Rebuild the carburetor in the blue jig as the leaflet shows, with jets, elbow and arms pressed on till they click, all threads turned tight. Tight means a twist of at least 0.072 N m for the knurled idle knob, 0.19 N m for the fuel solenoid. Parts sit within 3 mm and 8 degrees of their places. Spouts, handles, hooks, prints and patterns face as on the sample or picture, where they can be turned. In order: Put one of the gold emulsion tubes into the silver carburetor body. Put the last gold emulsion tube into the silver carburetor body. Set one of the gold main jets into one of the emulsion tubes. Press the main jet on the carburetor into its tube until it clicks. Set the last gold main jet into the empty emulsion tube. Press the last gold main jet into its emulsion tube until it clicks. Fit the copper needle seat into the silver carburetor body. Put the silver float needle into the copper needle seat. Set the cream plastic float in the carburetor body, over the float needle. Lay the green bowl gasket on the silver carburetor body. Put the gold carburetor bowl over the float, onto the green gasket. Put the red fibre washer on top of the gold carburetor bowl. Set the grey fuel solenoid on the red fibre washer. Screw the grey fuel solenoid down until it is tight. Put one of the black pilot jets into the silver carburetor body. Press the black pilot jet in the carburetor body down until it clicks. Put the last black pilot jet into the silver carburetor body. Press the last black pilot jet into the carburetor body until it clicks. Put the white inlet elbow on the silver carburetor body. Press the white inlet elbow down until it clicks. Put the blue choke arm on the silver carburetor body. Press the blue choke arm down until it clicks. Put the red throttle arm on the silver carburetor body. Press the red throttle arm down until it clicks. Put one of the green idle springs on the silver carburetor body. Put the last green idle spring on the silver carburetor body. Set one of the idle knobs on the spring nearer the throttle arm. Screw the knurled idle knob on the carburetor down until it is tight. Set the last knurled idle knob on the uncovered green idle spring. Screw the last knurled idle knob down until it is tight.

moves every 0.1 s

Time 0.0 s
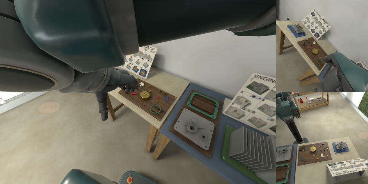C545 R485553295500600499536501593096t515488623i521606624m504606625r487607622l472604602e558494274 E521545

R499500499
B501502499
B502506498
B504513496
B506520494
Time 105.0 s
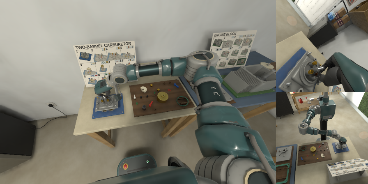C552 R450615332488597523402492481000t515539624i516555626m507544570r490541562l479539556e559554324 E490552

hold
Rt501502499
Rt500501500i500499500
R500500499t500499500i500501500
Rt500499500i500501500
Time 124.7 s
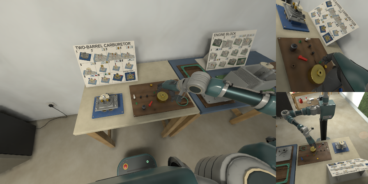C552 R542617334504600506430499571088t515495624i524598625m506598625r490540566l478539560e622553265 E490552

R554510502502517497500
R554510502502517497500
R553511502502518496500
R545514501502518496500
R535515501502517496500
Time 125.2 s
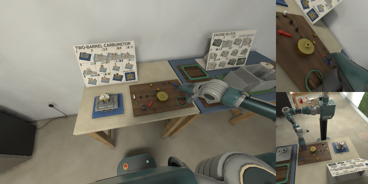C552 R573624336512599506460499592088t515495624i524598625m506598625r490540566l478539560e625553249 E490552

R521515501501514497500
R509514501501511497500
R502509500501506498500
R499504499
hold
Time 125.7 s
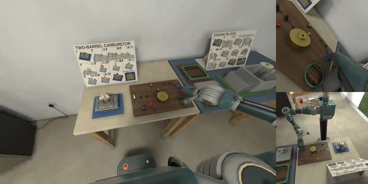C552 R577629336516599506472499596088t515495624i524598626m506598625r490540566l478539560e625553249 E490552

R499500499500500500500
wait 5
R499498499
hold
hold
hold
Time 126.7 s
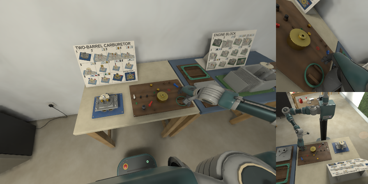C552 R577629336516599506472499596088t515495624i524598626m506598625r490540566l478539560e625553250 E490552

R497505499
R496510498
R496512498
R498510499
R499507499
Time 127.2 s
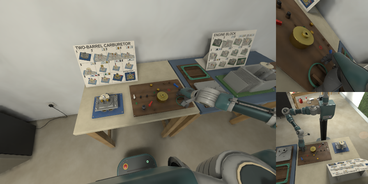C552 R576634336516599506472499596088t515495624i524598626m506598625r490540566l478539560e625553252 E490552

R499503499
R499501499
hold
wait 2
Rt500505500i500495500m500495500
hold
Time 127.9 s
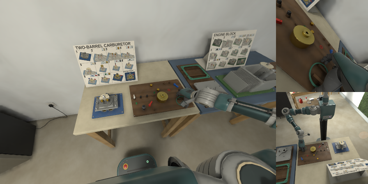C552 R576634336516599506472499596082t515498625i524595626m506595625r490540566l478539560e624553252 E490552

Rt500505500i500496500m500495500
Rt500505500i500496500m500495500
Rt500505500i500496500m500495500
Rt500505500i500496500m500495500
Rt500502500i499500500m500499500
Rt500506500i500498500m500498500r500500498l501501499
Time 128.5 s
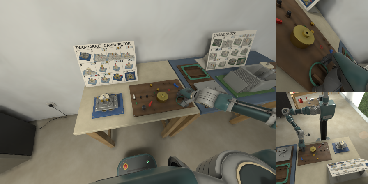C552 R576634336516599506472499596073t515502624i524591625m506590625r490540566l478539560e624553252 E490552

Rt500508501m500497500r500500497l501500497
Rt500509501i500496501m500496500r500500497l501500497
Ri500496500r500500497l501500497
Rt500508500m500495500r500500497l501500497
Rr500500497
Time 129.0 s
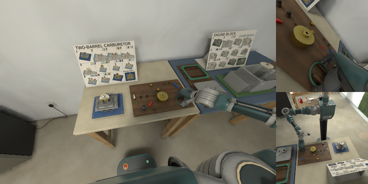C552 R576634336516599506472499596072t515503625i524591625m506590625r490540561l479539555e624553252 E490552

Rr500500497l500500498
hold
R499496499
R499490498r500501499l500501499
R494481498
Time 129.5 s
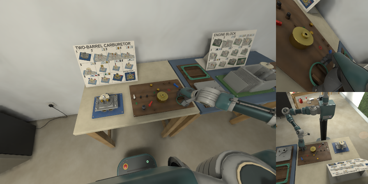C552 R576632336516599506472499596072t515503624i524590625m506590625r490540559l479540553e624553251 E490552

R487474498500499500500e500501494
R474473498499497501500r499501499l500501499e499502502
R460476497499496502500
R451482497499495502500
R447488496499495501500r500501499
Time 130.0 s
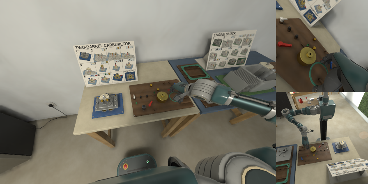C552 R558620335513599505466499594072t515503624i524590625m506590625r490541558l478541552e624553257 E490552

R446490496500495501500
R446491496500495502500e487499543
R446491496499495502500e483497546
R446490496499495502500e480496546
R446490496499495502500e475497546
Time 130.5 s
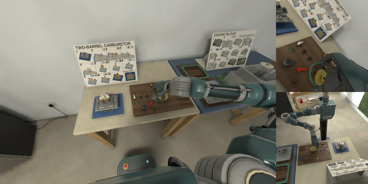C552 R532616333510599505459500591072t515503624i524590625m506590625r490542557l478541552e615553282 E490552

R447490496500495502500e471497545
R447490496499495502500e467496543
R446491495499495502500e463497542
R446491495499495502500e460496539
R447491495499495502500
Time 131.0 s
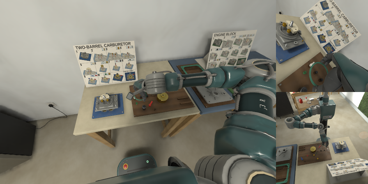C552 R501610331506600504450500586072t515503624i524590625m506590625r490542557l478541552e596551306 E490552

R447490496499496502500
R447490496500496502500
R447490495500495502500e454495524
R447490495499495502500e453494520
R447490495499495502500e454495517
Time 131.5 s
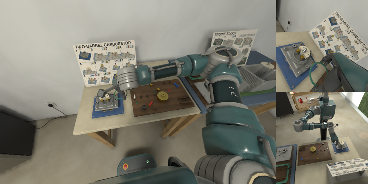C552 R473604329503600503443500582072t515503624i524590625m506590625r490542557l478541552e571547320 E490552

R447491496499495502500
R451493496499495502500
R458497496499495502500
R470499497499496502500
R482503498500496501500
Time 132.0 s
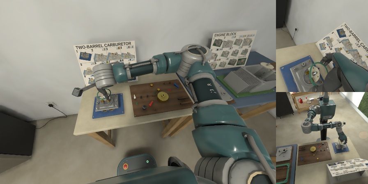C552 R452603328500600501436500577072t515503624i524590625m506590625r490542557l478541552e550549325 E490552

R491507498
R496511499500499501500e497504500
R499517499t501508500i499496500
R500523499
R500524498
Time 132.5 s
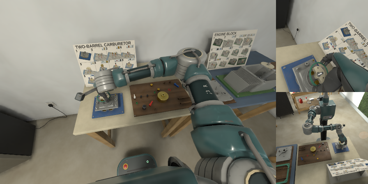C552 R451610327499600501435499576072t515503624i524590625m506590625r490542557l478541552e549552326 E490552

R499519499
R499511499
R500506499
hold
hold
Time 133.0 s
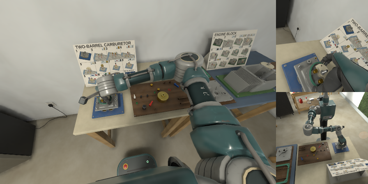C552 R451616327499600501435499576072t516503624i524590625m506590625r490542557l478541552e548556325 E490552

R499500500
hold
R499500499
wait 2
R499500498501500499500
R500502497t499508500m501496499
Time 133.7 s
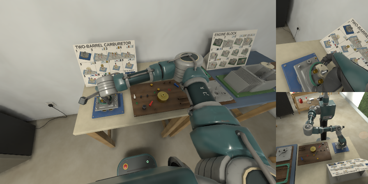C552 R451616327500600501435499576072t516503624i524590625m506590625r490542557l478541552e548556325 E490552

R500504496501500498500
R500504497
R499503499
R499503500
hold
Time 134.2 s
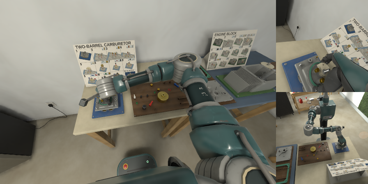C552 R451618327501600502435500576072t515503624i524590625m507590625r490542557l478541552e547557325 E490552

R500502499
hold
hold
R499501498
hold
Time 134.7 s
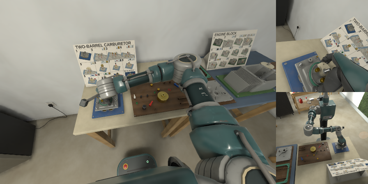C552 R451619327501600502435499576072t515503624i524590625m507590625r490542557l478541552e547557325 E490552

hold
hold
Rt501508501i500496501m500496500
hold
R500501498
hold
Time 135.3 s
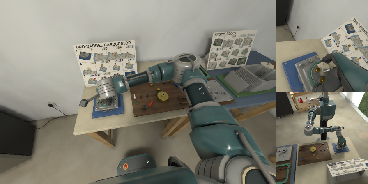C552 R451619327501600502435499576072t515503625i524591626m506590625r490542557l478541552e547557325 E490552

hold
R499500499
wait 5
R500500499t501504500i500498500m500497500
Rt500501500i500499500m500499500
Rt500499500i500501500m500501500
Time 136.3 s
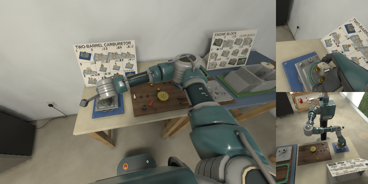C552 R451619327501600502435499576073t516503624i524591625m506591625r490542557l478541552e548557325 E490552

Rt500498500i500502500m500502500
Rt500498500i500502500m500502500
Rt500497500i500503500m500503500
R499499499t500495500i500504500m500506500r500500502l500500502
Ri500504500
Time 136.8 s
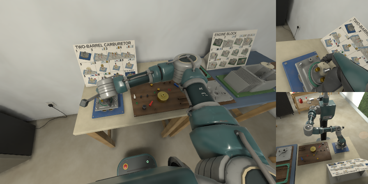C552 R451619327501600502435500576084t515497624i524596626m507596625r490542558l478541553e548557325 E490552

Rr500499506l501498505
Rr500499504
Rr500500504l500500503
Ri499500500r500500502l500500502
Rr500500502l500500502
R499499498
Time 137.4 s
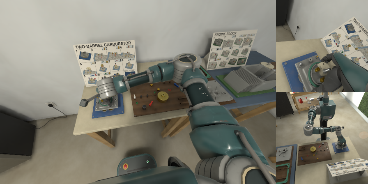C552 R451619327501600502435500576087t515496624i523598625m507598625r490541565l478539559e548557325 E490552

R499497498r500500501
R499494499r500499501
R500488499
R502478499
R509470500
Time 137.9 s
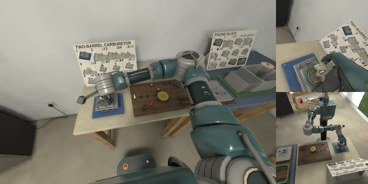C552 R452611327501600502434499576087t515496624i523598625m507598625r490540566l478539559e548555325 E490552

R522468502
R535476505e538483493
R544491506
R548504507499500500500
R549509507
